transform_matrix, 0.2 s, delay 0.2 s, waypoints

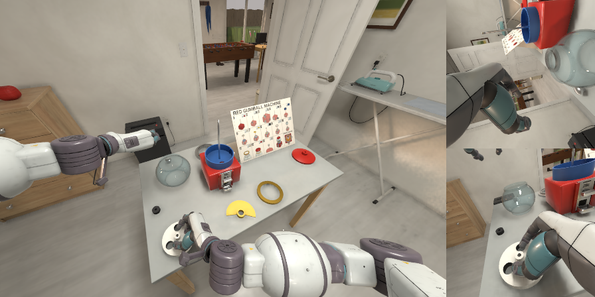R 428 163 779, 0 70 -71, 100 -1 -1, 22, tips 21 29 153, 23 87 155, 9 54 93. L 720 326 1003, 84 32 -44, -37 93 -2, 34, tips 21 -21 153, 22 -95 155, 9 -54 93. Base. Head 0 41. Camera 227 0 1377, 75 0 -66, 0 -100 0
right matrix: 0.009 1.000 -0.001 0.428 0.714 -0.006 0.700 0.163 0.700 -0.007 -0.714 0.779; gripper: 0.022; thumb: 0.021 0.029 0.153; index: 0.023 0.087 0.155; middle: 0.009 0.054 0.093
left matrix: -0.403 -0.367 0.838 0.720 -0.177 0.930 0.322 0.326 -0.898 -0.019 -0.440 1.003; gripper: 0.034; thumb: 0.021 -0.021 0.153; index: 0.022 -0.095 0.155; middle: 0.009 -0.054 0.093
base: 0.000 0.000 0.000
head: 0.002 0.722

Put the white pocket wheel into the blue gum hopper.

right matrix: 0.008 1.000 0.001 0.428 0.713 -0.006 0.701 0.163 0.701 -0.006 -0.713 0.778; gripper: 0.018; thumb: 0.021 0.033 0.153; index: 0.023 0.084 0.155
left matrix: -0.407 -0.364 0.838 0.719 -0.173 0.931 0.320 0.326 -0.897 -0.015 -0.442 1.004; gripper: 0.033; thumb: 0.022 -0.021 0.153; index: 0.021 -0.095 0.155
head: 0.003 0.722
